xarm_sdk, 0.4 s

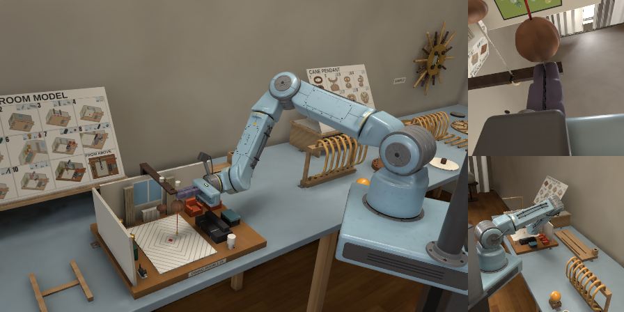R 624 212 151, 56 83 0, -83 56 0, 1. Base. Camera 176 1079 702, 30 -87 -40, -93 -35 7
arm.set_servo_cartesian([624.3, 212.2, 151.1, -130.8, 89.6, -74.6])
arm.set_gripper_position(11)
base.move(0.0, 0.0, 0.0)

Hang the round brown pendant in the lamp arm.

arm.set_servo_cartesian([624.7, 213.8, 148.7, -117.6, 88.6, -61.4])
arm.set_gripper_position(0)
